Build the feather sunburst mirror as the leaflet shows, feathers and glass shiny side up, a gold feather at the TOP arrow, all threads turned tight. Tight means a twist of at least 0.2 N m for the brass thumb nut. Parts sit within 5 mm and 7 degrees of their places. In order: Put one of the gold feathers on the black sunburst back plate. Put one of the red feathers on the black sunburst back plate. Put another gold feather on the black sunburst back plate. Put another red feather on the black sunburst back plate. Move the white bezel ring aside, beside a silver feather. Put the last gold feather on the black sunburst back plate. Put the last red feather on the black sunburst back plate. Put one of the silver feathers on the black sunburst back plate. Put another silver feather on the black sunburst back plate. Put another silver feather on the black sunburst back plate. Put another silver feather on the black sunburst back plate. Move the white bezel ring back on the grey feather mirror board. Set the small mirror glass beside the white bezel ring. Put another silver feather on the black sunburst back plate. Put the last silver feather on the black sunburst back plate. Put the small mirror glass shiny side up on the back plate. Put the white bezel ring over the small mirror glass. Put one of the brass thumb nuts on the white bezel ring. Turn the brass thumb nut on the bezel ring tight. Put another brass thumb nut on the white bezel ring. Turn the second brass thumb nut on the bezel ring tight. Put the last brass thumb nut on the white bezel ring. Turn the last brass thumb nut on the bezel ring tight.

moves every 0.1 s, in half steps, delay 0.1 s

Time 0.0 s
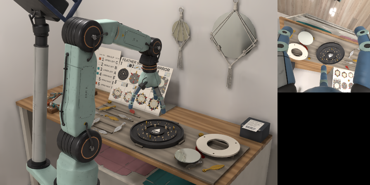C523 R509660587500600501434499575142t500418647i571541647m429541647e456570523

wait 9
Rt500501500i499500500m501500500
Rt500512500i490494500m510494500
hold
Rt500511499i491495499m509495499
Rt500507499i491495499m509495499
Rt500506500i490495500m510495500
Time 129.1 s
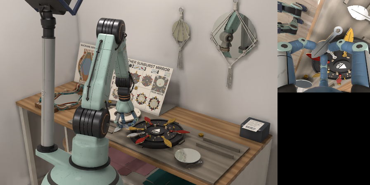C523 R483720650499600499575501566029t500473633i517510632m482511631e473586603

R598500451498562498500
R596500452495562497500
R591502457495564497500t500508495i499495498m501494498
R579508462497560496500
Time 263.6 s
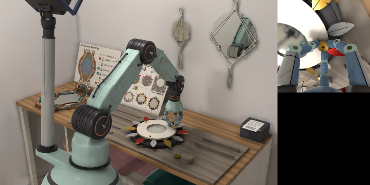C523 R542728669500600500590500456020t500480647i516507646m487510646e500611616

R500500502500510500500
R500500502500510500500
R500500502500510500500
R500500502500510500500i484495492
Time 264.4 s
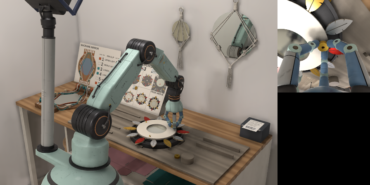C523 R542728669500600500586500448020t500480647i516507646m487510646e501611615

Ri483496492m510480490
hold
hold
R500500500500488500500t500510496i489497496m508492495
R500500500500476500500t500502499i498499499m501498499
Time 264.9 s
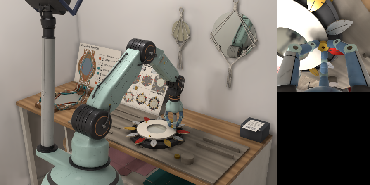C523 R542728669499600500588501453020t500480647i516508646m487510646e501611615

R500500500500484500500t500498500i502500500m499501500
Rt500496500i504501500m497501500
Rt500493500i506503500m493503500
Rt500494500i506504500m492503500
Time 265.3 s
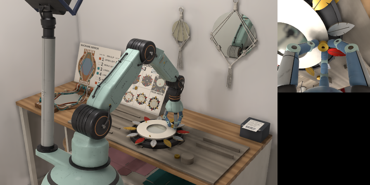C523 R542728669499600500591501459027t500476647i519509646m484511646e501611615

Rt500498500i504503500m494502500
R500496500t500498500i503503500m495502500
R499476496t500499500m497501500
R501456490500494500500
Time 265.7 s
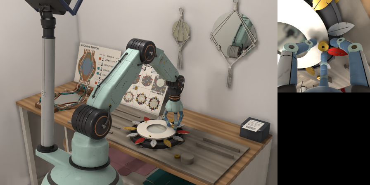C523 R542726669499600500591501459038t500472647i523513647m477514646e500609615

R500456474500476500500
R500466456498456500500
R499482436498434500500
R498494419500418500500
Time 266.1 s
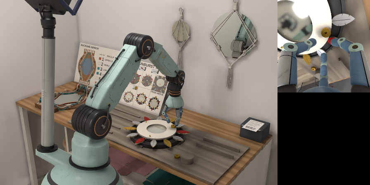C523 R542719660500600500600500490040t500472647i524514647m476514646e498601608

R498498413500414500500
R497498411498414500500
R499500411498412500500
R499500411498412500500
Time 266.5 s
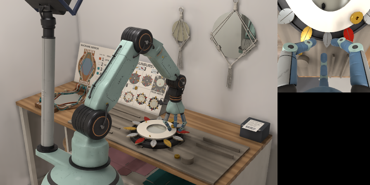C523 R541719640500600500584500554040t500472647i524514647m476514646e497593598

R497500411498412500500
R498500413498412500500
R498500417498412500500
R499504423498414500500
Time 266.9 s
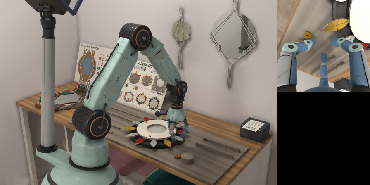C523 R541719621501600500533499594040t500472647i524514647m476514646e495588590

R499524437498434500500
R499542452498458500500
R500548474498478500500
R501546490
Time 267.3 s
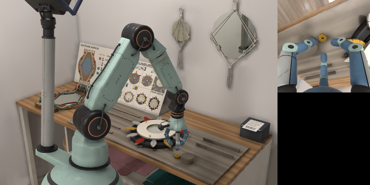C523 R541726610500600500497500600040t500472647i524514647m476514646e500590588

R500528500
hold
hold
hold
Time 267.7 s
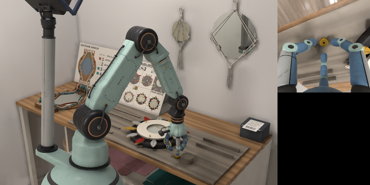C523 R541730610500600500497500600040t500472647i524514647m476514646e502592590

R502510502500502500500
R504520501
R504526501
R502526502500502502500
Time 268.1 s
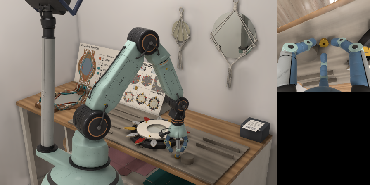C523 R542733610500600500498500600040t500472647i524514647m476514646e504594591

R500524502
R500520500
hold
R500502500
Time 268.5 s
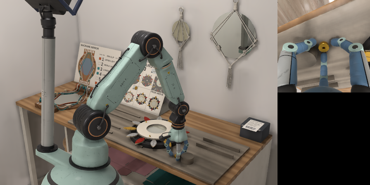C523 R542738610499600500499500600040t500472647i524514647m476514646e507597592

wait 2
Rt500506500i496498500m504497500
hold
Rt500506500i496498500
Rt500506500i496497500m504498500
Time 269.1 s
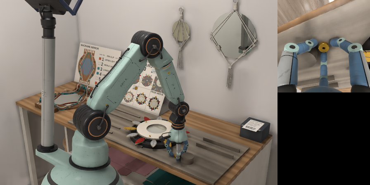C523 R542738610500600500499500600032t500477647i521512647m479512646e507597592

Rt500506500i496497500m504498500
Rt500506500i496498500m504498500
Rt500506500i495498500m504497500
Rt500503499i497499499m502498499
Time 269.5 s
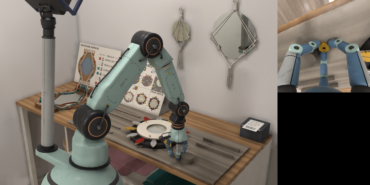C523 R542738610500600500499500600023t500482648i518510647m482511647e507597592

Rt500506496i493496496m507496496
Rt500509494i488493493m512493493
Rt500510495i488492493m513492493
Rm512493494
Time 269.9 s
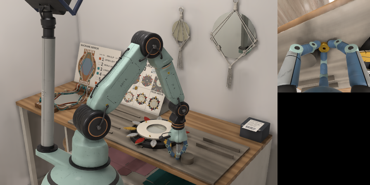C523 R542738610499600500499500600021t500483646i516510646m483510646e507597592

hold
hold
R500478500i489493495
R498452502
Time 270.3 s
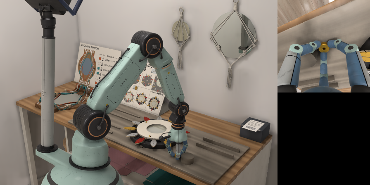C523 R542737610499600500499500600021t500483646i516509646m483510646e506596592

R488428512500498500500
R479420523500492500500
R477442526500462500500
R477472526500432500500
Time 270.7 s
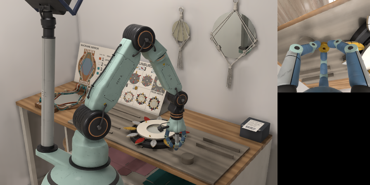C523 R539722614500600500492500600021t500483646i516509646m483510646e495587588

R476488528500420500500
R471494535500416500500
R464496542500416502500
R462496544500416502500
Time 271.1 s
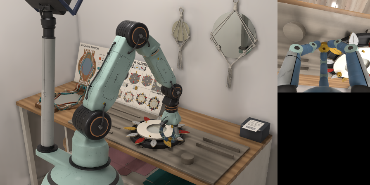C523 R533719621500600500436500577021t500483646i516509646m483510646e491586590

R462496544500416500500
R462496542500418500500
R462496542500418502500
R462496544500416502500
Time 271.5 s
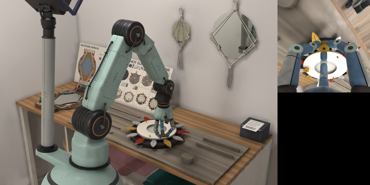C523 R524718630500600500403500523021t500483646i516509646m483510646e487586593

R462496544502418500500
R462496544502418500500
R463498540500424500500
R467498535500430500500
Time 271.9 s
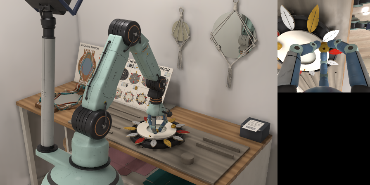C523 R515717640501600500408501462021t500483646i516509646m483510646e484586597

R476498528500446502500
R484498518500464502500
R491498509500482500500
hold
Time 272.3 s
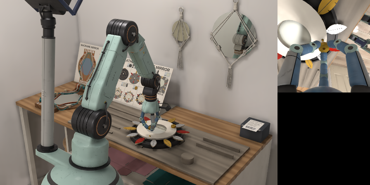C523 R510717645500600500427500431021t500483646i516509646m483510646e482586599

hold
hold
R500514502502502502500
R499528504
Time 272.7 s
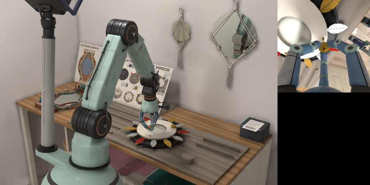C523 R510717646500600500428500431021t500483646i516509646m483510646e483587599

R498534502500502500500
R498534502
R498526500
R500516500
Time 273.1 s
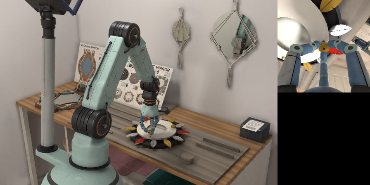C523 R510725646500600500427500432021t500483646i516509646m483510646e485590603

R500512500
R500510500
hold
hold
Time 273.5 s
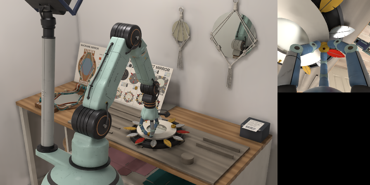C523 R510727646500600500427500432021t500483646i516509646m483510646e486591605

hold
R500500500500516500500
R500500500500538500500
R500500500500568500500
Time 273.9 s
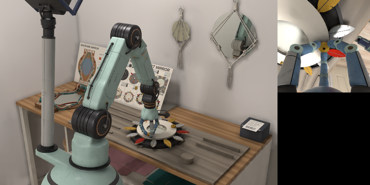C523 R510727646500600501418500442021t500483646i517509646m483511646e486591605

R500500498500592500500
R500500498500604500500
R500500498500606500500
R500500500500606500500
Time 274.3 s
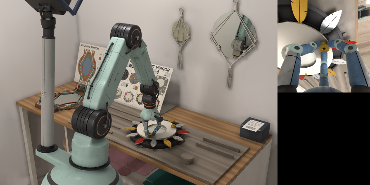C523 R510727646500600500401500514021t500483646i517509646m483511646e486591604

R500500500500606500500
R500500500500606500500
R500500500500606500500
R500500500500604500500i487494494m511491494
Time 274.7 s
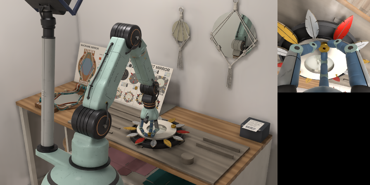C523 R510727646500600500442500581021t500483646i517509646m484511646e486591605

R500500500500606500500
R500500500500606500500
R500500500502606500500
R500500500502606500500
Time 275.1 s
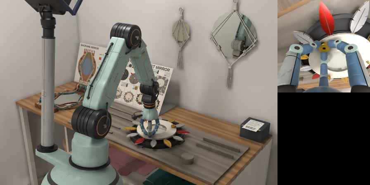C523 R509727646500600500518500598021t500483646i517509646m483510646e485591604

R500500502500606500500
R500500502500606500500
R500500502500606500500
R500500502500606500500
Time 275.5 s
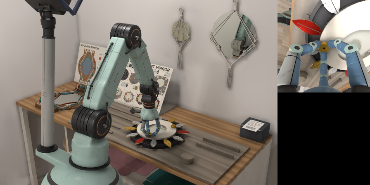C523 R509727646500600500584500555021t500483647i516509646m483510646e485591605

R502500500500606500500
R502500500500606500500
R502500500500606500500
R502498500500606500500
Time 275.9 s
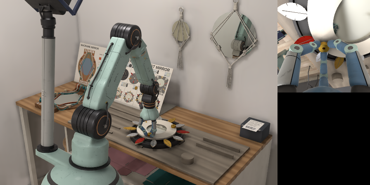C523 R509727646500600500598500478021t500483647i516509646m483510646e486592605

R502498500500608500500
R502500500500606500500
R502500500500606498500
R502498500500606498500
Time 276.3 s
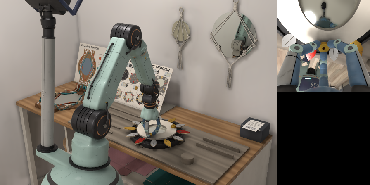C523 R510727646500600500551500414021t500483647i516509646m483509646e486592605

R500498500500606500500
R502500500500606500500
R502500500500598500500
R500498500500562500500
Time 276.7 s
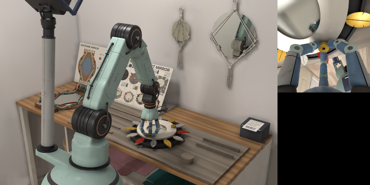C523 R510727646500600500475500403021t500483647i516509646m483510646e486592605

hold
hold
Ri489493494
Rt500507497i492495496m509494496
R500500500500496500500t500502499i497498499m503498499
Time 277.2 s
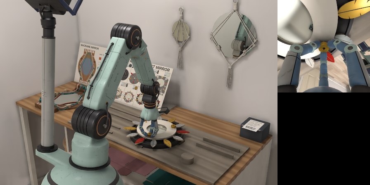C523 R510727646500600500466500406021t500483647i516509646m483510646e486592605

R498500500500484500500t500499500i501501500m499501500
R498500500500446500500t500497500i503502500m497502500
R498502500500408500500t500496500i503502500m496502500
R500502498500392500500m497502500
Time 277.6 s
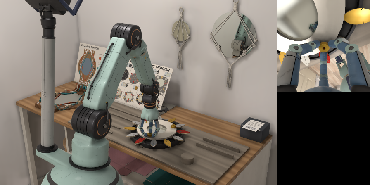C523 R510727646500600500505500400027t500480647i518511647m480511646e486592605

R500500498500392500500t500497500m500500499
R500500500500392500500i501500500m501500500
R500500500500390500500
R500500500500390500500
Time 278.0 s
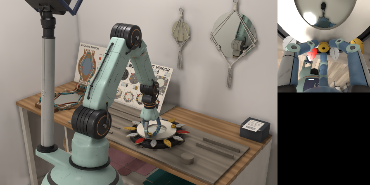C523 R509728646500600500577500436030t500477647i520512647m480512646e486592605

R500500500500390500500
R500500500500390500500
R500500500500390500500
R500500500500392500500
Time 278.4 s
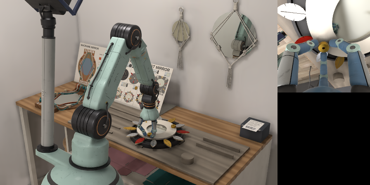C523 R509728646500600500599500514030t500477647i520512647m480512647e486592605

R500500500500390500500
R502500500500392500500
R502500502500390500500
R500500502500390500500
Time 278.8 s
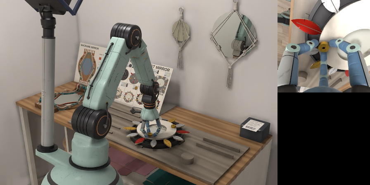C523 R510728646500600501555499583030t500477647i520512647m480512647e486592605

R498500500498392500500
R500500500498392500500
R500500500500390500500
R500500498500392500500
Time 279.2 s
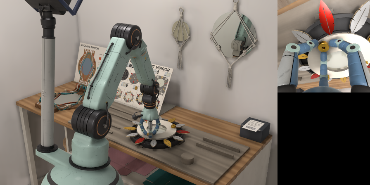C523 R510728646500600500475499597030t500477647i520512647m480512647e486592605

R500500498500392500500
R500500500500390500500
R500500502500390500500
R500500500500390500500
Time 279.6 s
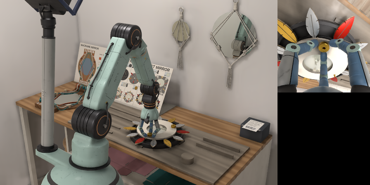C523 R510728646500600500411499546030t500477647i520512647m480512647e486592605

R500500500500392500500
R500500500500390500500
R500500500500390500500
R500500500500390500500
